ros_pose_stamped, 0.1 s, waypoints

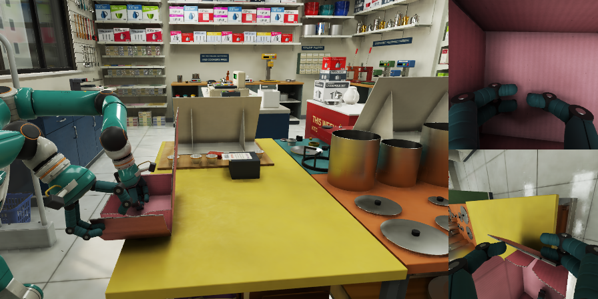R 535 -247 931, 62 2 -79, -79 -2 -62, 48, tips 0 -33 129, 12 32 131, -12 33 131. L 539 42 820, 26 9 -96, 3 -100 -8, 12, tips 0 13 125, 12 -16 130, -12 -16 126. Base. Camera 714 -809 1254, 9 95 -29, 100 -10 0
right_pose: {position: {x: 0.5349, y: -0.2466, z: 0.9308}, orientation: {x: -0.676, y: 0.660, z: -0.226, w: 0.237}}
right_gripper: {position: 0.0485}
right_thumb: {thumb_x: 0.0000, thumb_y: -0.0331, thumb_z: 0.1294}
right_index: {index_x: 0.0115, index_y: 0.0321, index_z: 0.1306}
right_middle: {middle_x: -0.0115, middle_y: 0.0330, middle_z: 0.1309}
left_pose: {position: {x: 0.5389, y: 0.0423, z: 0.8201}, orientation: {x: -0.990, y: -0.010, z: -0.131, w: 0.043}}
left_gripper: {position: 0.0120}
left_thumb: {thumb_x: 0.0000, thumb_y: 0.0132, thumb_z: 0.1251}
left_index: {index_x: 0.0115, index_y: -0.0163, index_z: 0.1304}
left_middle: {middle_x: -0.0115, middle_y: -0.0155, middle_z: 0.1258}
base: {forward: 0.0000, left: 0.0000, turn_left: 0.000}

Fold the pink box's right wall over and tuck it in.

right_pose: {position: {x: 0.5351, y: -0.2024, z: 0.9628}, orientation: {x: -0.683, y: 0.667, z: -0.207, w: 0.215}}
right_gripper: {position: 0.0475}
right_thumb: {thumb_x: 0.0000, thumb_y: -0.0338, thumb_z: 0.1290}
right_index: {index_x: 0.0115, index_y: 0.0324, index_z: 0.1304}
right_middle: {middle_x: -0.0115, middle_y: 0.0303, middle_z: 0.1301}
left_pose: {position: {x: 0.5371, y: 0.0444, z: 0.8081}, orientation: {x: -0.990, y: -0.011, z: -0.134, w: 0.041}}
left_gripper: {position: 0.0166}
left_thumb: {thumb_x: 0.0000, thumb_y: 0.0171, thumb_z: 0.1294}
left_index: {index_x: 0.0115, index_y: -0.0157, index_z: 0.1304}
left_middle: {middle_x: -0.0115, middle_y: -0.0171, middle_z: 0.1299}
base: {forward: 0.0000, left: 0.0001, turn_left: 0.000}
